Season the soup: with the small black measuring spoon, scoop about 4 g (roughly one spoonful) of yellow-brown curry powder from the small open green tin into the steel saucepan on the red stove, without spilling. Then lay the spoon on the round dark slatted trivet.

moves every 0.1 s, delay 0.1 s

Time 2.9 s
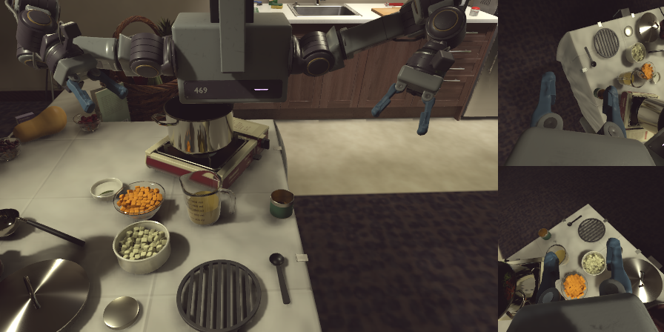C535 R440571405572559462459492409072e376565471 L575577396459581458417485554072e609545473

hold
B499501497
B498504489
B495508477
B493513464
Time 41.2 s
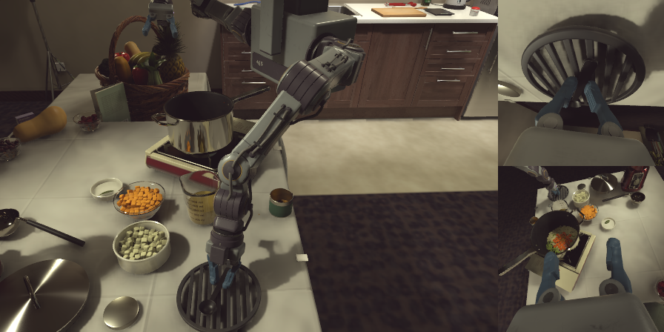C535 R440571525503559419401491490072e465565614 L492661370487593466593500464013e533566414

hold
hold
hold
L500499500500500500540
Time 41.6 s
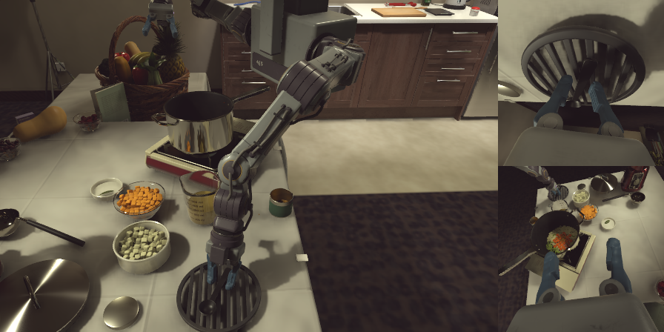C535 R440571525503559419401491490072e465565614 L492661370487593466593500464026e533566414

L500492501500500500540
L501482501500500500540
L502466504500500500534
L503454508e517464499
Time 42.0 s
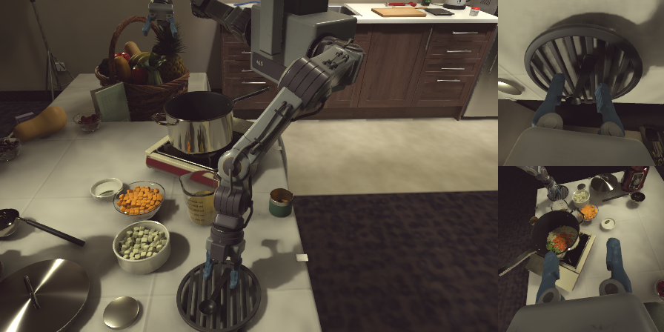C535 R440571525503559419401491490072e465565614 L492656370487593466593500464055e534563414

L505447514
L507448519
L507457520
L507468517
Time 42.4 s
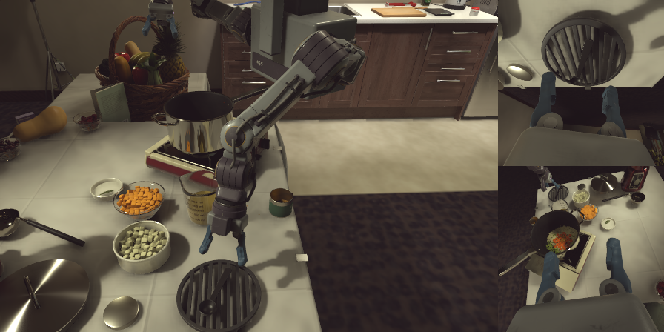C535 R440571525503559419401492490072e465565614 L494641375486593466593501464072e541550414

L505481512
L503490506
hold
hold
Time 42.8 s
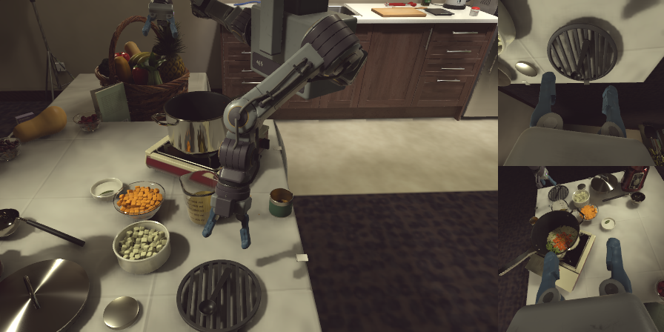C535 R440571525503559419401492490072e465565614 L495636378487593466593500464072e543546415

hold
hold
hold
hold
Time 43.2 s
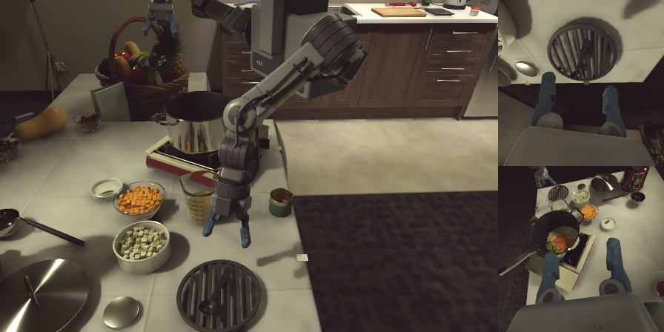C535 R440571525503559419401491490072e465565614 L495636378487593466593500464072e543546415

hold
hold
hold
hold
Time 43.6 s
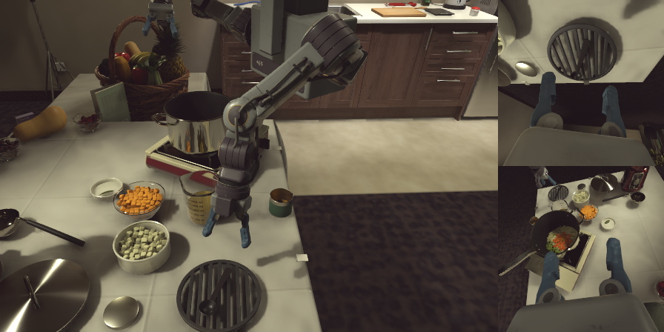C535 R440571525503559419401491490072e465565614 L495636378487593466593500464072e543546415

done
